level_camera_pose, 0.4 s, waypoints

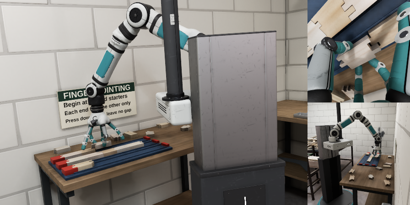R -281 387 1359, 1 100 0, -56 1 83, 46, tips 0 -33 147, 100 -33 139, 18 24 146, -18 24 147, -100 -32 139. Base. Camera 439, -1 15 99, 100 7 0
R430597590501600500444501583046t500500500i500500500m500500500r500500500l500500500 B500500500

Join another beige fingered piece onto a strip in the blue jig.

R429601590501600500444501583031t500505498m500497499r500496499
